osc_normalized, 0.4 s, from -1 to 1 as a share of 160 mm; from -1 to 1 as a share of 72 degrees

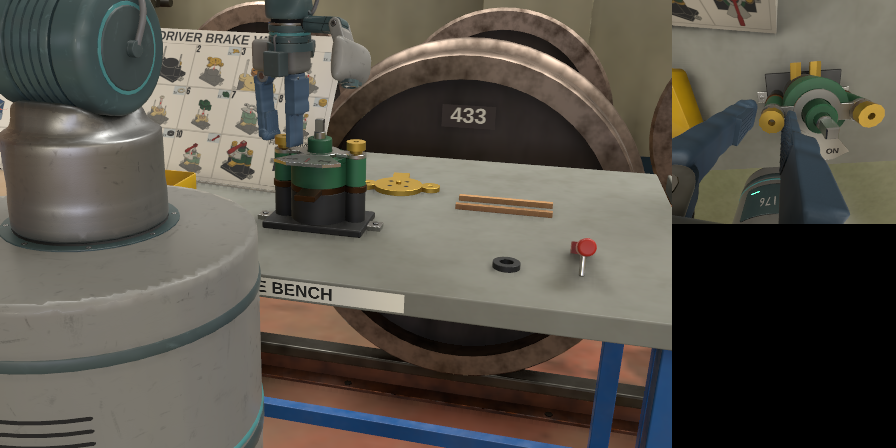R 467 -161 988, 0 -1 -100, -55 -83 1, 35. Camera -670 -273 1251, 94 3 -33, 4 -100 1

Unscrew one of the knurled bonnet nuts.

[-0.040, 0.021, 0.006, 0.002, -0.006, -0.355, 0.23]
